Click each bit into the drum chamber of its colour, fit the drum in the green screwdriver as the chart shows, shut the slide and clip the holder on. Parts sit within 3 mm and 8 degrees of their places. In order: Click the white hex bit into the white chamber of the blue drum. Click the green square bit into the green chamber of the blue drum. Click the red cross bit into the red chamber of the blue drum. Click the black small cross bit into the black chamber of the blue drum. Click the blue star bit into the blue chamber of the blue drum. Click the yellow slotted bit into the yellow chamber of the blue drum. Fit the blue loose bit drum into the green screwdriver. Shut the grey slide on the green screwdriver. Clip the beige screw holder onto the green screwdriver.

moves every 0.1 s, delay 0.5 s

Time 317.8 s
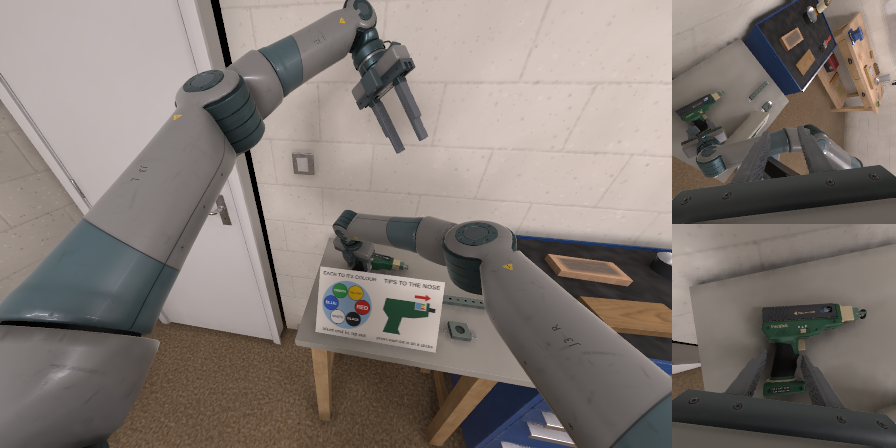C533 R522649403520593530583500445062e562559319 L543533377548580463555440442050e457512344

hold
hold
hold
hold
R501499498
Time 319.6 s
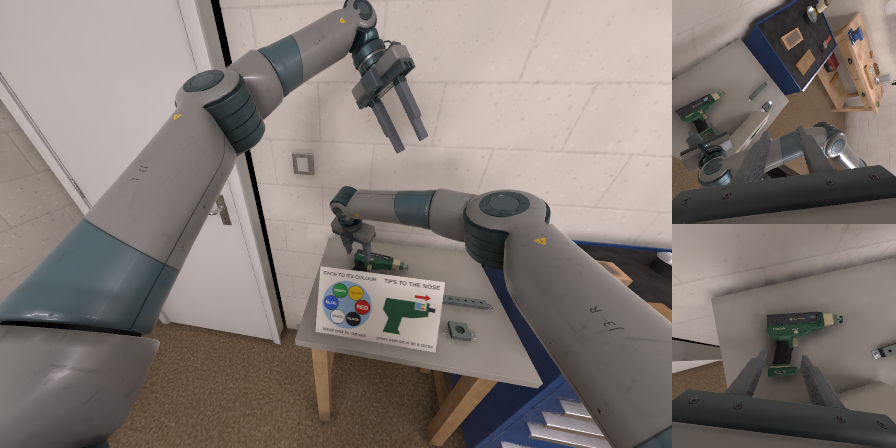C533 R521633400520593530583500445062e565549319 L543532377548580463555440442050e457512344

hold
hold
hold
hold
hold
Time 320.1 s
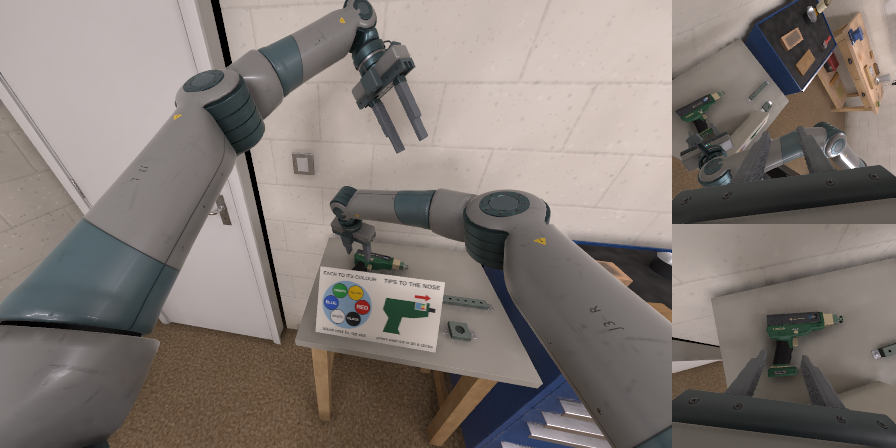C533 R521633400520593530583500445062e565549319 L543532377548580463555440442050e457512344

done
